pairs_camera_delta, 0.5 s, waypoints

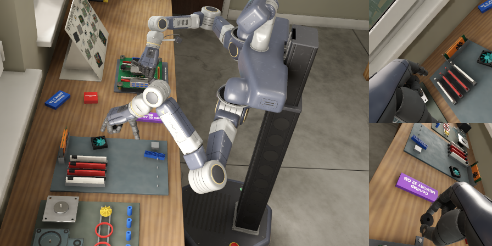R -145 -191 1979, -11 75 65, -22 62 -75, 8, tips 15 31 124, 15 63 126, 7 45 63, -10 42 56, -22 41 51. L -214 33 1507, -12 75 66, 98 21 -7, 72, tips 15 13 123, 15 -106 123, 6 -43 74, -10 -40 66, -21 -39 59. Base. Camera 1293, 11 -74 -66

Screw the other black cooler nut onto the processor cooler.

R: position x=-4 y=-80 z=+91 rotation rx=+0.3 ry=+0.1 rz=-0.2 grip=-8 thumb thumb_x=+1 thumb_y=+12 thumb_z=-3 index index_x=+2 index_y=-13 index_z=-4 middle middle_x=+0 middle_y=+0 middle_z=+0 ring ring_x=+0 ring_y=+0 ring_z=+0 little little_x=+1 little_y=+0 little_z=+0 | L: position x=+0 y=+0 z=+0 rotation rx=+0.0 ry=+0.0 rz=-0.1 grip=+1 thumb thumb_x=+0 thumb_y=+0 thumb_z=+0 index index_x=+0 index_y=-1 index_z=+0 middle middle_x=+0 middle_y=+0 middle_z=+0 ring ring_x=+0 ring_y=+0 ring_z=+0 little little_x=+1 little_y=+0 little_z=-1
